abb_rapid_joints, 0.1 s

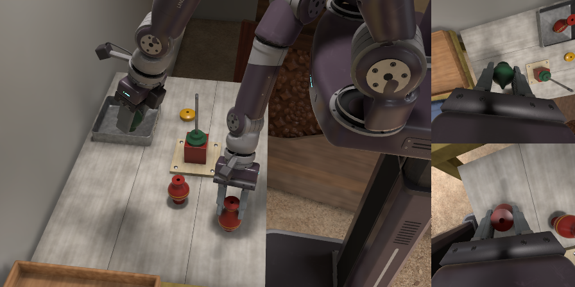R joints -53 48 73 42 100 12 49, 280 183 69, 3 39 -92, 100 -6 1, 40. L joints -4 23 36 93 1 10 162, 506 158 288, 32 -3 -95, -34 -94 -9, 40. Torso joints 842. Base. Camera 240 806 889, 9 -71 -70, -99 -17 4
T_ROB_R: MoveAbsJ [-53.2,47.7,72.8,41.5,99.6,12.3,49.1], vmax, fine, tool0;
T_ROB_R: g_MoveTo 40.0;
T_ROB_L: MoveAbsJ [-4.1,23.1,36.1,92.7,1.2,9.6,162.1], vmax, fine, tool0;
T_ROB_L: g_MoveTo 40.0;
Set_torso [842.2];
Set_base [0.0,0.0,0.0];

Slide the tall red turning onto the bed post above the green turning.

T_ROB_R: MoveAbsJ [-53.2,45.4,73.1,43.5,99.3,12.4,49.4], vmax, fine, tool0;
T_ROB_R: g_MoveTo 0.4;
T_ROB_L: g_MoveTo 30.2;
Set_base [0.1,-0.1,0.0];
